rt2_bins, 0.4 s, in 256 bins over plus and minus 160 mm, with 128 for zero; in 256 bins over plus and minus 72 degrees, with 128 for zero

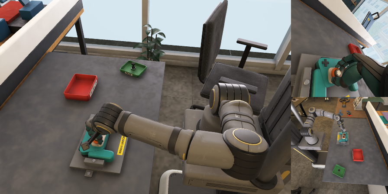R 474 116 943, -2 2 -100, 71 -71 -3, 25, tips 11 21 104, 20 57 105, 5 59 105. Base. Camera 263 524 1560, 9 -71 -70, -99 -13 1

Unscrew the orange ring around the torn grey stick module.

0 129 128 128 128 128 40 222 128 128 128 128 128 128 128 128 128 128 128 128
